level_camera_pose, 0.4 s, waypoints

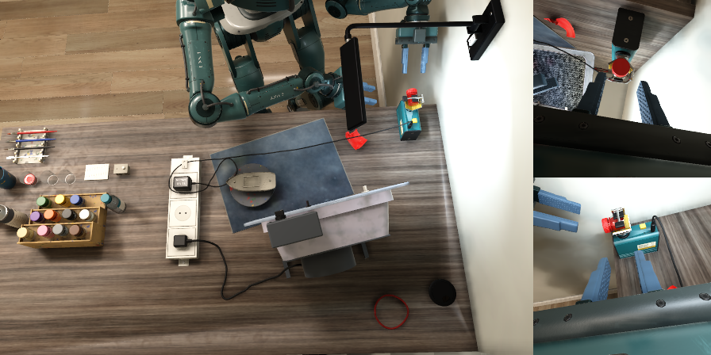R 226 1128 630, 87 50 2, 2 0 -100, 34. L 363 1140 721, -2 57 -82, 100 0 -2, 44. Base. Camera 2039, -7 94 32, 100 7 0
R556782408587550502502500400034 L591785430498557418600500498044 B500500500

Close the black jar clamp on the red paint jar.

R556782408587550502503500400034 L591785430499557418600500498043
